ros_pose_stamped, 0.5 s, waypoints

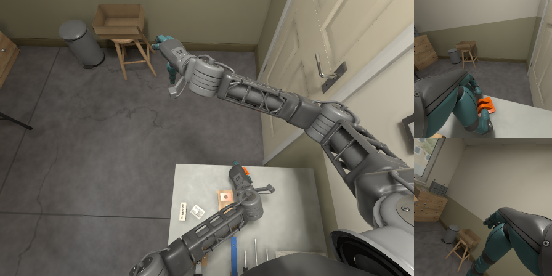R 661 -130 363, 53 17 -83, 84 -1 54, 96, tips 15 -12 123, 21 106 124, 4 106 125, -13 107 122. L 268 -247 15, 4 -41 -91, -100 -8 -1, 22, tips 17 -21 107, 17 -72 108, 6 -44 75, -10 -40 66. Base. Camera 208 -28 844, 31 -18 -93, -50 -87 0
right_pose: {position: {x: 0.6609, y: -0.1295, z: 0.3627}, orientation: {x: 0.663, y: 0.690, z: 0.255, w: 0.139}}
right_gripper: {position: 0.0960}
right_thumb: {thumb_x: 0.0150, thumb_y: -0.0120, thumb_z: 0.1231}
right_index: {index_x: 0.0211, index_y: 0.1056, index_z: 0.1242}
right_middle: {middle_x: 0.0040, middle_y: 0.1063, middle_z: 0.1253}
right_ring: {ring_x: -0.0125, ring_y: 0.1067, ring_z: 0.1216}
left_pose: {position: {x: 0.2679, y: -0.2473, z: 0.0150}, orientation: {x: 0.719, y: -0.662, z: 0.156, w: 0.139}}
left_gripper: {position: 0.0216}
left_thumb: {thumb_x: 0.0165, thumb_y: -0.0213, thumb_z: 0.1069}
left_index: {index_x: 0.0169, index_y: -0.0724, index_z: 0.1078}
left_middle: {middle_x: 0.0061, middle_y: -0.0435, middle_z: 0.0745}
left_ring: {ring_x: -0.0098, ring_y: -0.0403, ring_z: 0.0665}
base: {forward: 0.0000, left: 0.0000, turn_left: 0.000}

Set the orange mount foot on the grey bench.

right_pose: {position: {x: 0.6610, y: -0.1295, z: 0.3629}, orientation: {x: 0.665, y: 0.689, z: 0.255, w: 0.134}}
left_pose: {position: {x: 0.2680, y: -0.2467, z: 0.0064}, orientation: {x: 0.719, y: -0.662, z: 0.157, w: 0.140}}
left_gripper: {position: 0.0219}
left_thumb: {thumb_x: 0.0165, thumb_y: -0.0211, thumb_z: 0.1070}
left_index: {index_x: 0.0169, index_y: -0.0726, index_z: 0.1079}
left_middle: {middle_x: 0.0064, middle_y: -0.0434, middle_z: 0.0747}
left_ring: {ring_x: -0.0098, ring_y: -0.0398, ring_z: 0.0665}
